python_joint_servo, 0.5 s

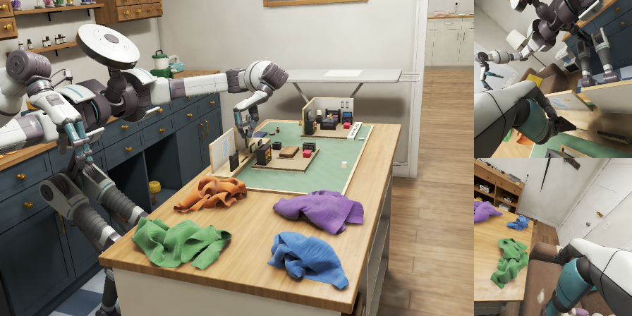R joints 133 99 -60 116 -97 92 -145, 523 -605 300, 1 1 -100, 93 -36 1, 119, tips 21 -14 152, 30 130 154, 6 130 155. L joints 125 49 -78 98 133 -86 -88, 667 134 140, 7 -23 -97, 72 69 -11, 0, tips 20 -47 152, 29 -68 155, 8 -54 81. Torso joints 278. Base. Camera 1431 -1428 670, -43 83 -34, 90 44 -7
right.servo_j([2.316, 1.735, -1.055, 2.033, -1.695, 1.612, -2.524])
right.gripper.move(0.119)
right.move_thumb(0.021, -0.014, 0.152)
right.move_index(0.030, 0.130, 0.154)
right.move_middle(0.006, 0.130, 0.155)
left.servo_j([2.175, 0.863, -1.359, 1.715, 2.326, -1.508, -1.534])
left.gripper.move(0.000)
left.move_thumb(0.020, -0.047, 0.152)
left.move_index(0.029, -0.068, 0.155)
left.move_middle(0.008, -0.054, 0.081)
torso.move(0.278)
base.move(0.000, 0.000, 0.000)

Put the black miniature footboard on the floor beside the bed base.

right.servo_j([2.315, 1.735, -1.056, 2.033, -1.696, 1.611, -2.524])
left.servo_j([2.233, 1.046, -1.417, 1.919, 2.102, -1.008, -0.866])
left.move_thumb(0.027, -0.067, 0.144)
left.move_index(0.029, -0.047, 0.145)
left.move_middle(0.008, -0.055, 0.079)
